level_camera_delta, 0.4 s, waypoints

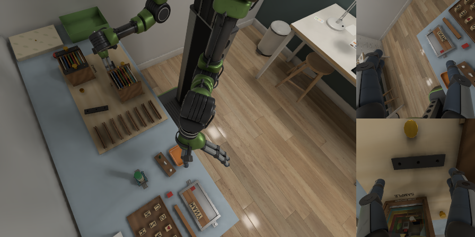R -345 860 731, 0 100 -1, 48 -1 -87, 126, tips 0 -76 145, 12 74 147, -12 74 146. L 148 598 111, 52 71 -46, -81 59 0, 126, tips 0 75 145, 12 -74 147, -12 -74 147. Base. Camera 917, 9 91 41, 100 -9 0

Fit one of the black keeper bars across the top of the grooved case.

R527529505500501500500t500500500i500500500m500500500 L500500500500500500500 B500500500
